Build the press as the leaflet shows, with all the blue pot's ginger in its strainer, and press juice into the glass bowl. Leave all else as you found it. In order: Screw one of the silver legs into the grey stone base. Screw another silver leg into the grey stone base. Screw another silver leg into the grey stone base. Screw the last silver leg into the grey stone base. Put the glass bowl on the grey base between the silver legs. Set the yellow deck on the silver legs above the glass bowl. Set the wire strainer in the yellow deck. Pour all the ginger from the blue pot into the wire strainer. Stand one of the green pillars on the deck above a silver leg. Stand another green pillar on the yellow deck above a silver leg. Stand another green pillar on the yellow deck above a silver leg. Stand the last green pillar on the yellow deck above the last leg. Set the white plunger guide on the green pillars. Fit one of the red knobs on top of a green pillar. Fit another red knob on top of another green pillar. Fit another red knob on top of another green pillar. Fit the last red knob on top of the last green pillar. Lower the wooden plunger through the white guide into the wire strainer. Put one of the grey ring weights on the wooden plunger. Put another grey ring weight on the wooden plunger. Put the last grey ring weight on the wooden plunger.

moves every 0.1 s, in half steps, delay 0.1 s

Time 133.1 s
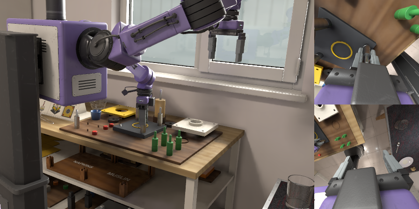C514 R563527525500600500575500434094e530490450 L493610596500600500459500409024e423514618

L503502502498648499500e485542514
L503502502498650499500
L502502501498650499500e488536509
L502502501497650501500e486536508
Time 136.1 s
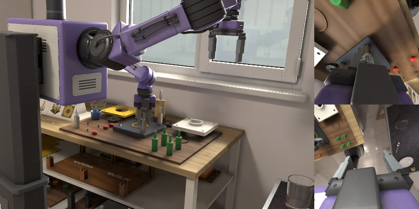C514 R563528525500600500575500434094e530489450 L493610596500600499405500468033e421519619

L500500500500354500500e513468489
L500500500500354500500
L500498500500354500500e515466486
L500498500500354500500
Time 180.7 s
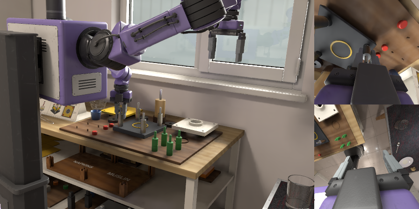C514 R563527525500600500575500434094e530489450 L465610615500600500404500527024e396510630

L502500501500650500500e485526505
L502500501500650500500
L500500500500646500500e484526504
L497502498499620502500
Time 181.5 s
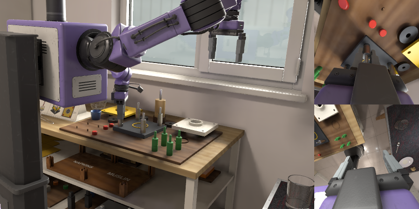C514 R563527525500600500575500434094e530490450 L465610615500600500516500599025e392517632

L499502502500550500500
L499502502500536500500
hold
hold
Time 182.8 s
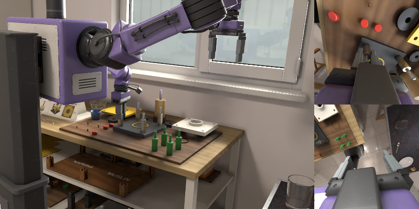C514 R563528525500600500575500434094e531489450 L465610615501600500541500591024e391519632

hold
hold
hold
L501492498
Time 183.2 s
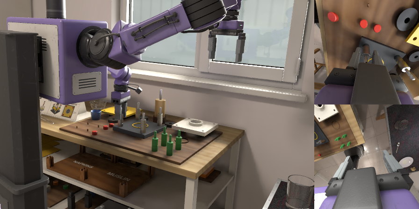C514 R563528526500600500575500434094e531489450 L465611615501600500541500591038e391519632

L499472497502502501500
L501444498
L498412499
L500396500e479454500
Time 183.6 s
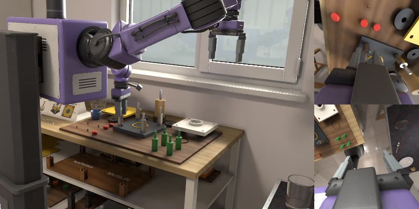C514 R563528525500600500575500434094e531489450 L465603615500600501542499591038e390514632

L500402500e478456499
L498426499
L498458499
L500482500
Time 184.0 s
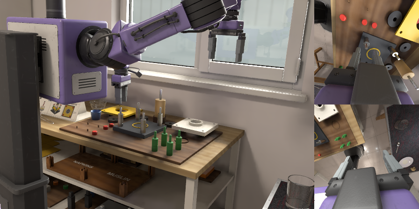C514 R563528525500600500575500434094e531489450 L465589615501600501542499591038e387508632

hold
hold
hold
hold
B500500495
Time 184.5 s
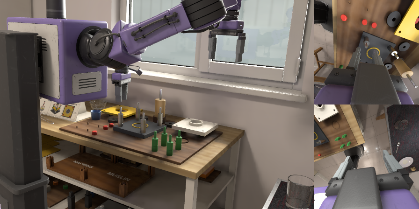C514 R563528525500600500575500434094e531489450 L465589615500600501542499591038e387508632

B500500485
B500500472
R502500496 B500500460
R501502494 L502498496 B500500450
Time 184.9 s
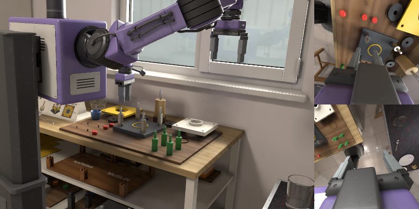C514 R563527517500600500571500430094e528489445 L471589612500600501547499588038e392508633

L502498496 B500500441
R500500496 B500500434
L501500498 B500500428
B500500425
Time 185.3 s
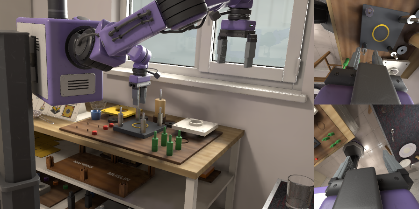C514 R562528485500600500555500416094e511489420 L492589597500600501564499576038e421508634

L500500498 B500500423
B500500424
B500500427
B500500432
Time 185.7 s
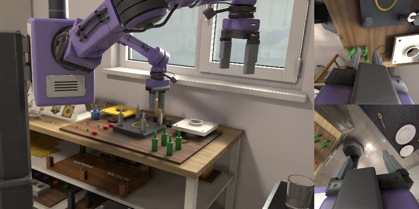C514 R553528451500600500534500406094e489489400 L511589576501600501580499560038e450508629

B500500438
B500500446
B500500456
L498500502 B500500468
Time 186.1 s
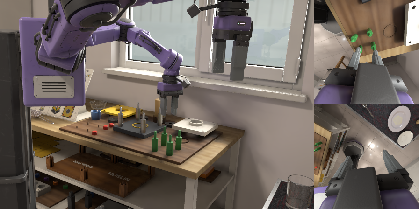C514 R542528428500600500518500402094e470489389 L521589559501600501589499546038e470508621

R501500504 L499500504 B500500480
hold
R501498506
hold
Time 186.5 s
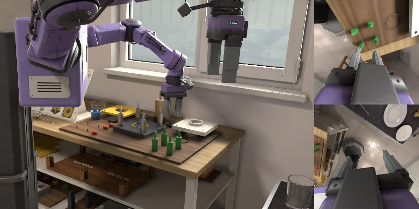C514 R539528424500600500515500401094e466489387 L523589556501600501591499542038e474508619

hold
hold
hold
hold
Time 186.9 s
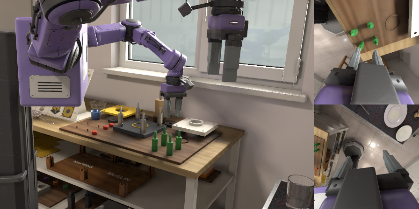C514 R540527424500600500515500401094e466489387 L523589556501600501591499542038e474508619

hold
E502500
E514500
E537500
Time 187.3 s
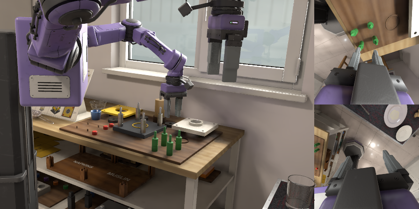C514 R540527425500600500515500401094e466489387 L523589556501600501591499543038e474508619

E567500
E598500
E624501
E645501
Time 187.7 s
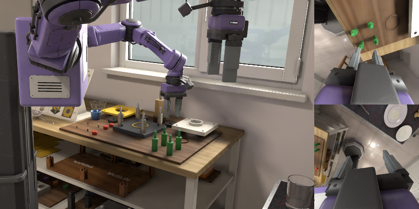C514 R540527424500600500515500401094e466489387 L523589556501600501591499542038e474508619

E658501
E662501
E658501
E646501
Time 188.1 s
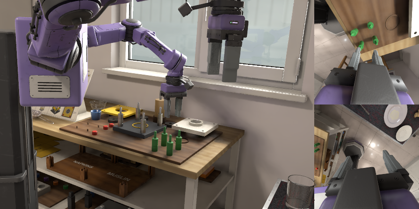C514 R540527424500600500515500401094e466489387 L523589556501600501591499542038e474508619

E626501
E599501
E566501
hold
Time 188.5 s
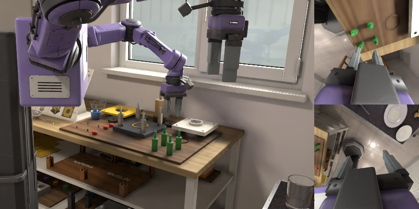C514 R539527425500600500515500401094e466489387 L523589556501600501591499542038e474508619

hold
hold
hold
hold
hold
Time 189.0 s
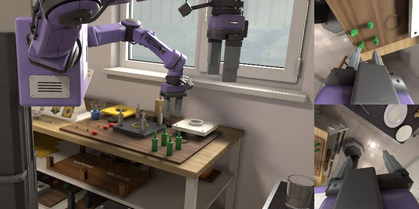C514 R540527425500600500515500401094e466489387 L523589556501600501591499542038e474508619

hold
L490500516498484500500
L481500533498466500500
L465502560496440501500
L452502581496418501503
L443502596494400503500e404502572
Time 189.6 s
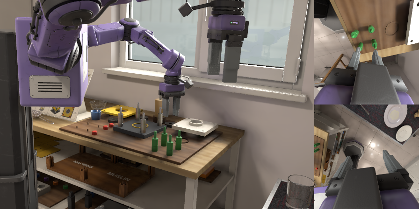C514 R540528424500600500515500401094e466489387 L519589562501600499579500561038e467506626

L438502603494392503500
L437504608492386503500
L437504610494386503500
L435504610494384503500
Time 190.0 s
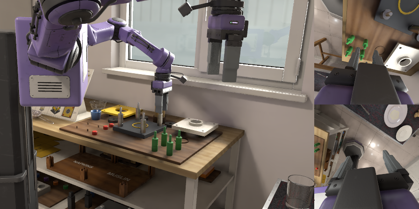C514 R540527425500600500515500401094e466489387 L509589579502600495529504596041e447508637

L435504610494384503500
L435504610492384503500
L437504612492384503500
L437504612496384501500
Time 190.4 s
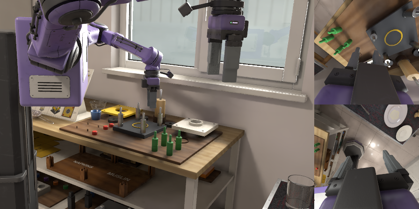C514 R540527425500600500515500401094e466489387 L499590598504600492463509593041e422518643

L437504614500384498500e357582479
L438504616501386496500e367570467
L436504618501384494500
L437504620501384494500
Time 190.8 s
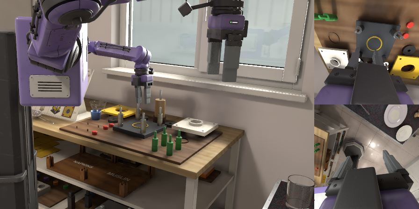C514 R539527425500600500515500401094e466489387 L489590616511599495414512550041e399531638

L435502620503384493500
L435502620503384495500
L435502620501384496500
L433502622501384496500e448514464
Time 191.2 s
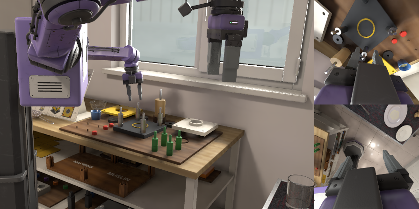C514 R539527425500600500515500401094e466489387 L478591635515599504402516486041e385535631

L433502620503384493500e458510468
L433504620503384495500e470506477
L430504619506384497500e482496487
L430502619508384499500e493492497
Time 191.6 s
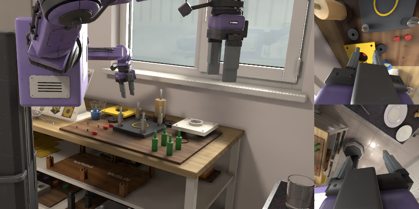C514 R539527425500600500515500401094e466489387 L467591655513598514432519429041e379537626

L430502617508384501500e501486506
L430502617509384503500e510480515
L428502615509384503500e519480519
L429500613511386502500e526476524
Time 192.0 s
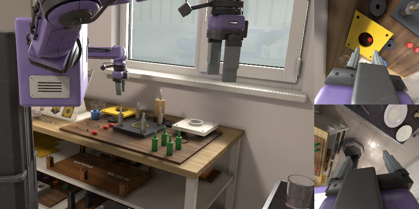C514 R539528424500600500515500401094e466489387 L456592675500598522491522403041e380534628

L427502611511386502500e535478529
L429502611509386503500e544480531
L431504609509386503500
L436518602509390503500
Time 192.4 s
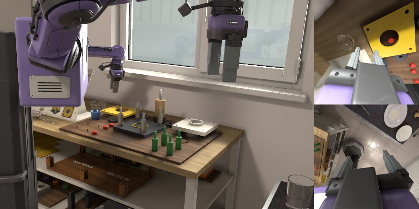C514 R539527424500600500515500401094e466489387 L444593693484597521552526419041e386531633

L440538593509398503500
L450568579507412505500
L458588564505428503500
L468584550503446504500
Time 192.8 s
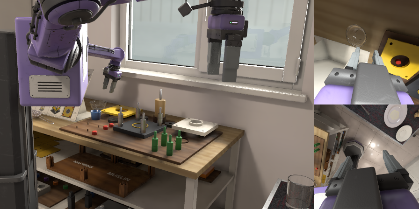C514 R539527425500600500515500401094e466489387 L434601708473596511587529460041e400527639

L476566538505462503500
L486536529
hold
hold
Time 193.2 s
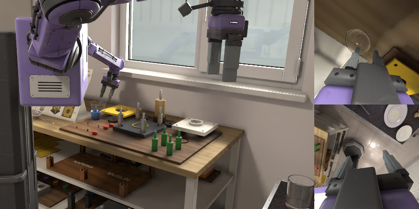C514 R540527425500600500515500401094e466489387 L430611714469595506593531480041e413524642

hold
hold
hold
L500500500500498500500
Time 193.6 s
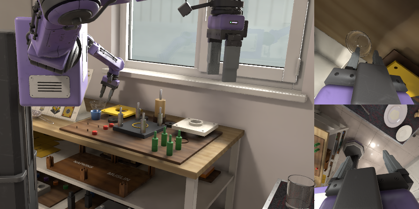C514 R539527425500600500515500401094e466489387 L430611714469595506593531480041e413524642

hold
hold
hold
L504520499500502498500
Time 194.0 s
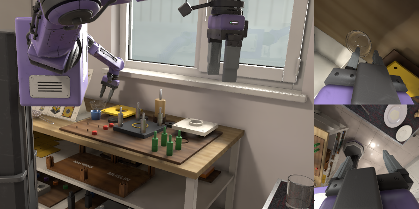C514 R539527425500600500515500401094e466489387 L430611714469595506593531481041e414524642

L504540499
L504552499
L502552502502500500500
L502538502
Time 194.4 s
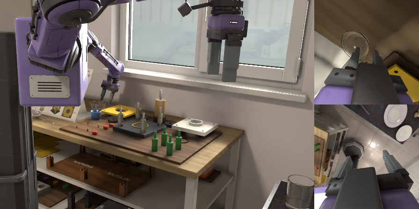C514 R539527425500600500515500401094e466489387 L431618714470595506593531480041e419524643

hold
hold
L498502500500500500460
hold
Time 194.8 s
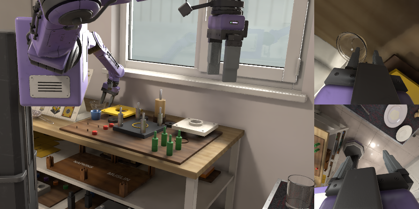C514 R539527425500600500515500401094e466489387 L431621714470595507593531481041e425525642

hold
hold
hold
hold
